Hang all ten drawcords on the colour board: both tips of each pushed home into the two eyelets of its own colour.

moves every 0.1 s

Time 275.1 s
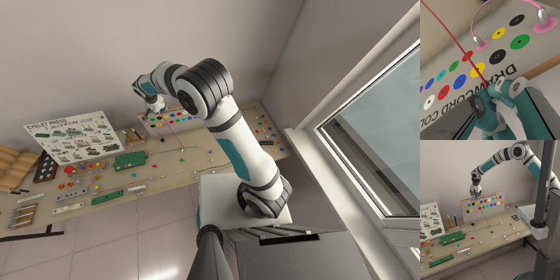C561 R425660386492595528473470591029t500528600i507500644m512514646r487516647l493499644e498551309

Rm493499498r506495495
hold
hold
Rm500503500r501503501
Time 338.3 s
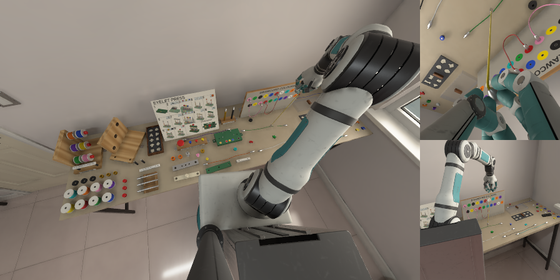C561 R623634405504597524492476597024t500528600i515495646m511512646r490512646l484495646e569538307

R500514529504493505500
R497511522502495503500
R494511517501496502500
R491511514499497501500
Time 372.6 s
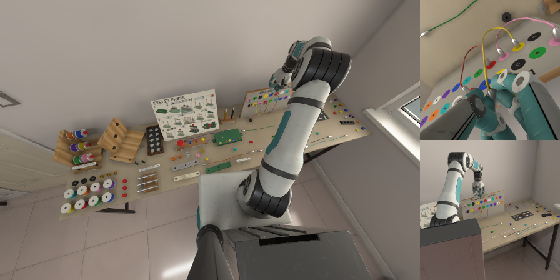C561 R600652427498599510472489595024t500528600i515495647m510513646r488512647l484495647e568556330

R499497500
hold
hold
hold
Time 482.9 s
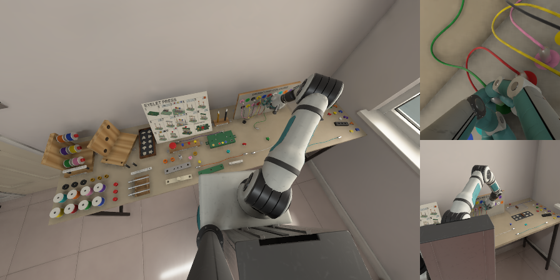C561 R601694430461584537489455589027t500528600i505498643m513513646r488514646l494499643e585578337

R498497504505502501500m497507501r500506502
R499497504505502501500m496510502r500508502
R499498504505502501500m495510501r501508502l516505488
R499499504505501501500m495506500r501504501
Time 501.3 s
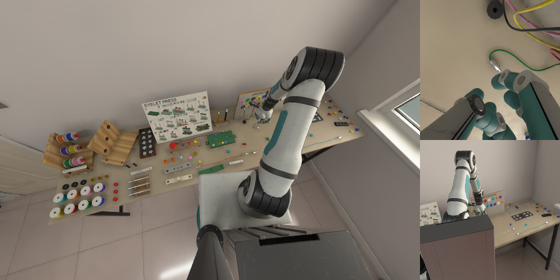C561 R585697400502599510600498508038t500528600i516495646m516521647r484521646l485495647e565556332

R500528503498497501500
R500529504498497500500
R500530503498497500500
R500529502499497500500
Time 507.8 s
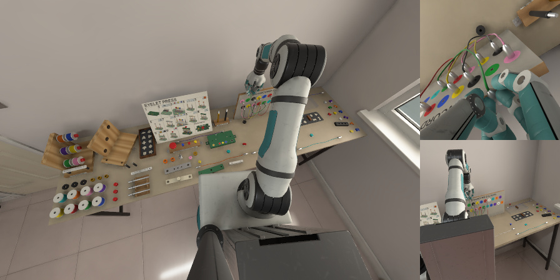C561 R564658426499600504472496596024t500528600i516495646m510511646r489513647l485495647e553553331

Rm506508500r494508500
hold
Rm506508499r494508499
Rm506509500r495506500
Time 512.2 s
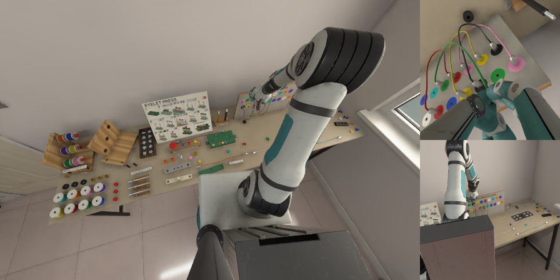C561 R568662412487589543475455585033t500528600i504501642m512521649r487517647l494501643e556538312

R502535497
R499534502
R499528504
R498518506
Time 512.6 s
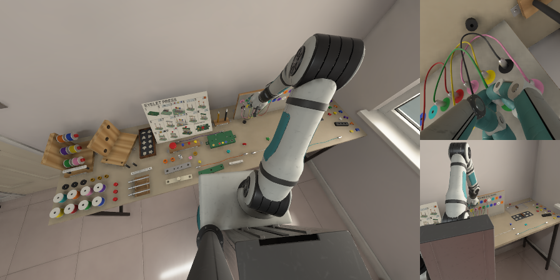C561 R568676413487589543474455586033t500528600i504501642m512521649r487517647l494501643e558544320

R497508508
R498502506
hold
hold
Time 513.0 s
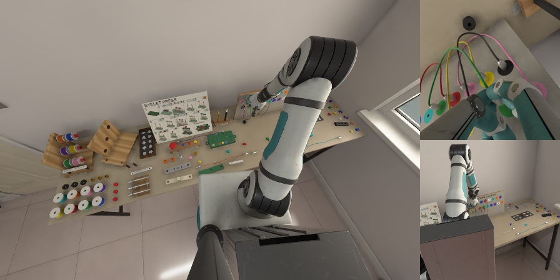C561 R567678416487589543474455586033t500528600i504501642m512521649r487517647l494501644e559546323

hold
hold
hold
hold
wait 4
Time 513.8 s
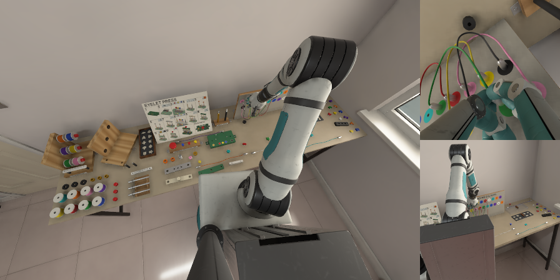C561 R567678416487589543474455586033t500528600i504501642m512521649r487517647l494501644e559546323

R499499501503501501500
R499499502504501501500
R500500502503500501500
R499500502
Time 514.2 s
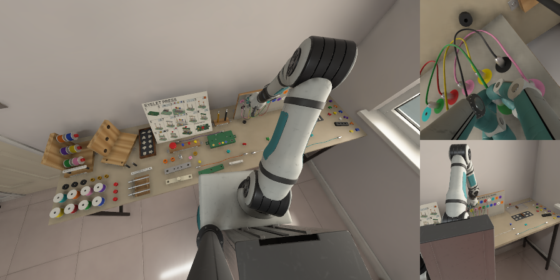C561 R567678417486587547476451584033t500528600i504501642m512521649r487517647l494501644e559546323

R499499503
R499499503
R499499502
R499498503
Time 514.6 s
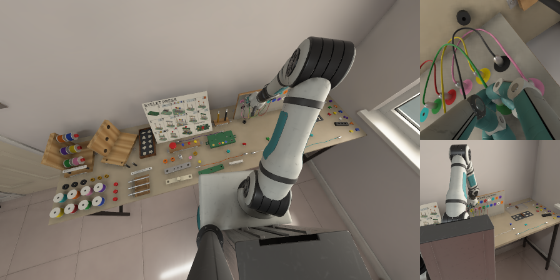C561 R567678418486587547476451584032t500528600i504500642m512520649r487517647l494500644e559547324

R499497506
R498496507
R498497507502500501500
R499498507504500501500
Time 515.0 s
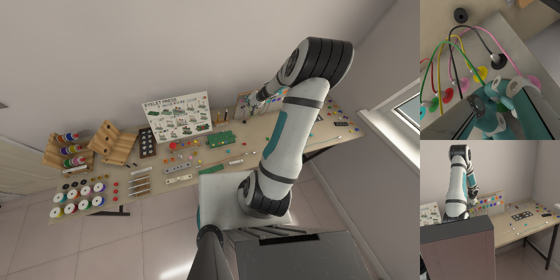C561 R566677420485587547476450583032t500528600i505497643m511521649r488517647l494497644e558547324

R500499505505500501500
R500499504505501501500
R500498505
R500498504502500500500m501493496r499499500
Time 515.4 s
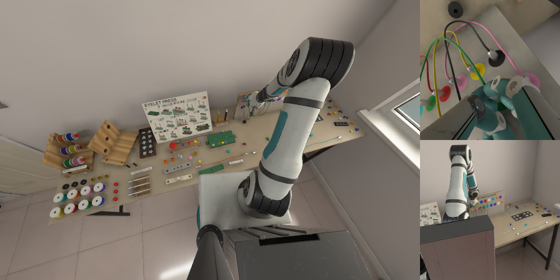C561 R566677421485584552477446581032t500528600i504495643m511520649r489517647l493496645e559547324

Rm503491496r499498500
Rm504490495r499499500
Rm502494497
Rm499502501
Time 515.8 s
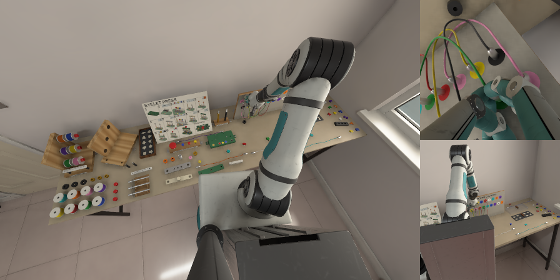C561 R566677421485584553477445580028t500528600i504496642m515510644r488516647l493497645e559547324

Rm501510503r497505500
Rm501511503
Rr497505500
hold
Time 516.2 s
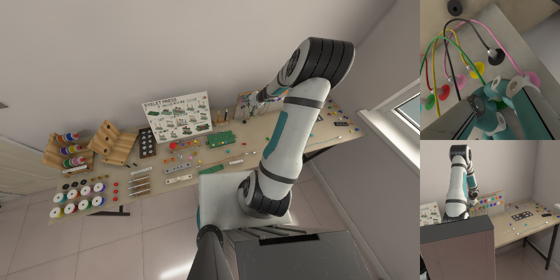C561 R566677421485584553477445580035t500528600i504496642m515519646r485520646l493497645e559547324

Rm501503501r498504500l516505489
Rm502505501r498505501
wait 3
Rm500501501r499501501
Rm500502501r499502502
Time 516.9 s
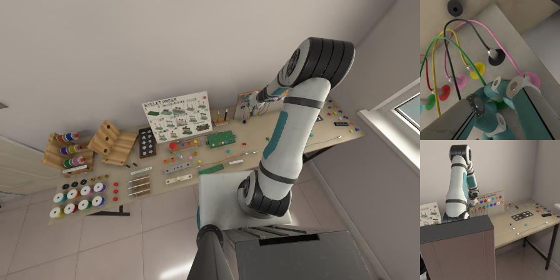C561 R566677421485584553477445580037t500528600i504497642m515520646r485520646l493498645e559547324

Rm501503501
Rm501504501r499504502
R499499504m501505501
R498499506m501506501r499505500
R498498508
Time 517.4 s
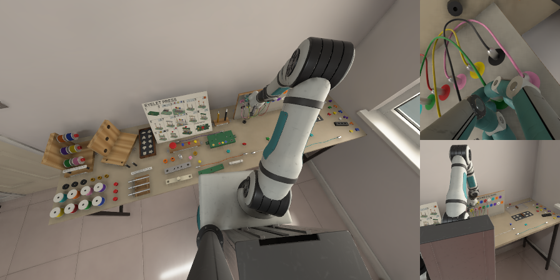C561 R566677421485583553477445580037t500528600i504497642m515520646r484520647l493497645e559547325

R497498510
R497498512m500503501r500503501
R497499512m500506502r499506502
R497500512m500510504r499510504
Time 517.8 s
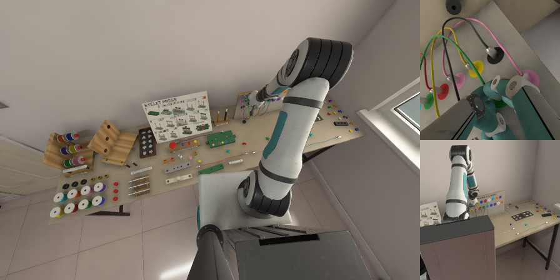C561 R565676423484583553477445580032t500528600i504495642m516516645r485516645l493496645e558547326

R497502512m500516505r498515505
R497501512m500521505r498520505
R497500513m499524504r498523505
hold
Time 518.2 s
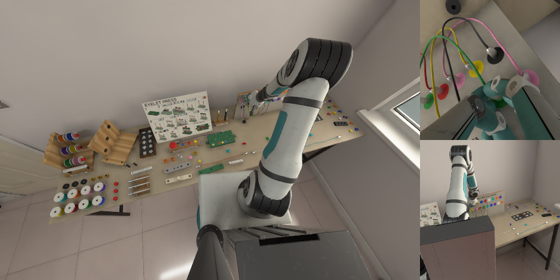C561 R565677423484583553477444580035t500528600i504496642m516518647r485518647l493496645e558548327

hold
R499498505500500500500m499504499r500504499
R501498498501500500500m498506498r500505498
R500498498m498506498r500506498
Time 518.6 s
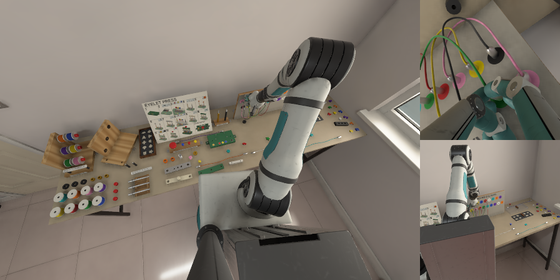C561 R566676421484582554477443579036t500528600i504497642m515520646r485520646l493498645e559547324

Rm499508499r499507498
R500498500m501507501r499507500
Rm503507504r498506503
Ri505498503m503509502r498505502l498499499
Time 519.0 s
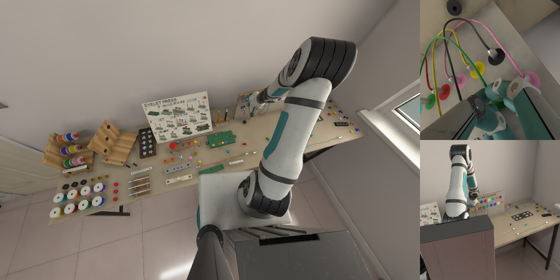C561 R566677420484583554477444579039t500528600i504499642m514523645r485523644l493500645e559547323

Ri511496505m504508501l491496501
Rm504507498r499502499
Rm503506498r500500498l490496502
Rm502506498r501498497l495499501
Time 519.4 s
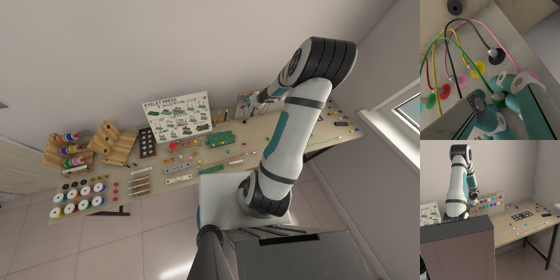C561 R566677420484582554477443579040t500528600i514495646m515524643r485524644l485496645e559546323

Rm502506500r501497497l498500500
Rm501507503r500497499
Ri501500500m498505504r500499501l501500500
Rm495502503r500501502
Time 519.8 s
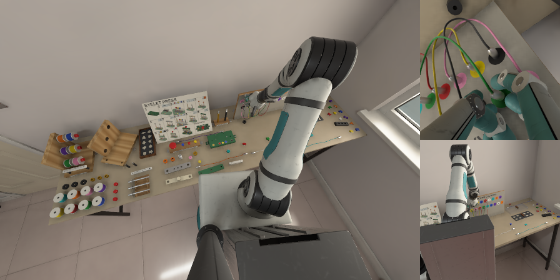C561 R566676420484582554477443579038t500528600i515495647m515523643r485521642l483496646e559546323

Rm494501503
Rm494502503r500501501
Rm497504503
Rm502505502r499501501
R501499499m506506499
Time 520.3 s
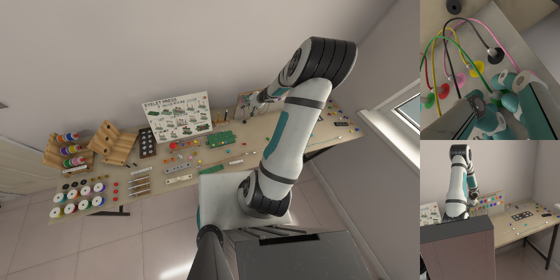C561 R566676420484582554477443579037t500528600i515495647m511523646r485522644l484496646e559546323

R502496492m508506498r499502501
R504492484m509505498r499501501
R506488479499499500500m505501499r500500501
R507485479498497500500m499496501r500499501
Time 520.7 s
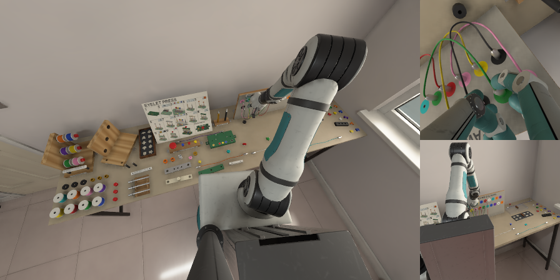C561 R568673415484583554476444579044t500528600i515495647m519527644r484523645l484496646e560543319

R505485488497494499500m497495502r500498501l501499501
R502487498496492498500m496495502
R501492502r500499501
hold
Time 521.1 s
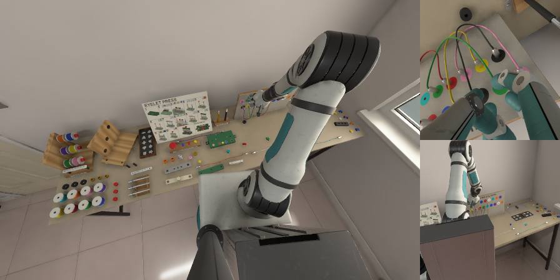C561 R569668413481585549468448579039t500528600i515495647m516522646r484522646l484495647e560541315

hold
R500499498
Rm500500501
B501497500
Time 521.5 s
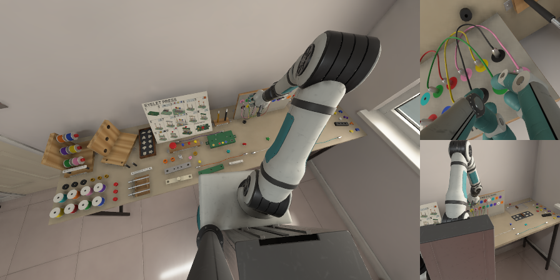C561 R569668412481585549469448579038t500528600i515495647m516522646r484522646l484495647e560541315

B502491500
B503484500
B504478500
B505472500
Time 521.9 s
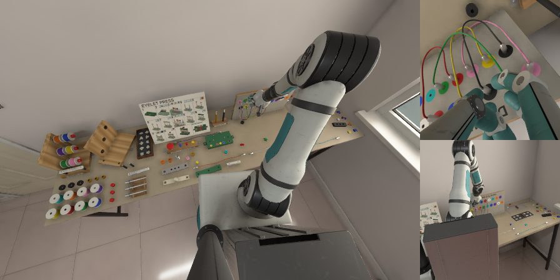C561 R569668413481585549469448579038t500528600i515495647m516522647r484522646l484495647e560541315

B506466500
B508460500
B509455500
B509450500
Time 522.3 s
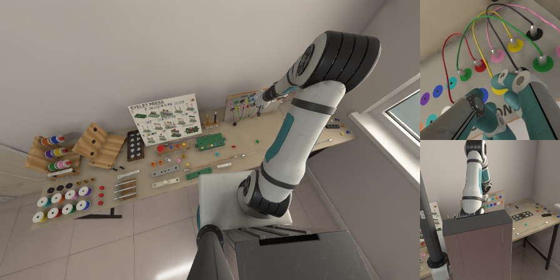C561 R569668413481585549469448579038t500528600i515495647m516522647r484522646l484495647e560541315

B510446500
B511442500
B512439500
B512436500
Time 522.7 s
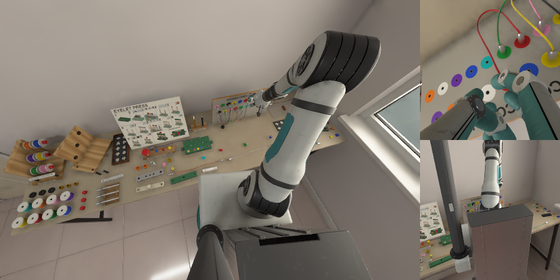C561 R569668413481585549469448579038t500528600i515495647m516522647r484522646l484495647e560541315

B512433501
B513431501
B513430500
B513429500
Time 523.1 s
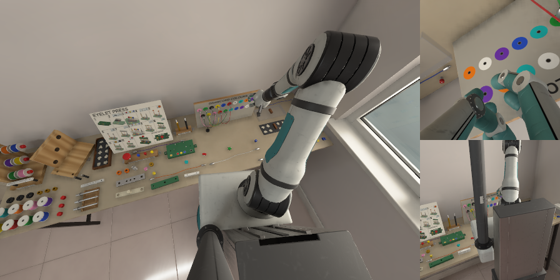C561 R569668413481585549469448579038t500528600i515495647m516522647r484522646l484495647e560541315

B514429500
B514430500
B513431500
B512432500
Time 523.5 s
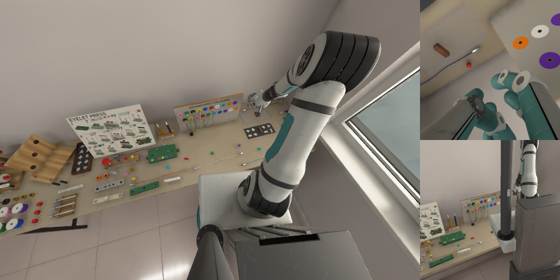C561 R569668412481585549469448579038t500528600i515495647m516522647r484522646l484495647e559541315

B512434500
B512437500
B512441500
B511445500
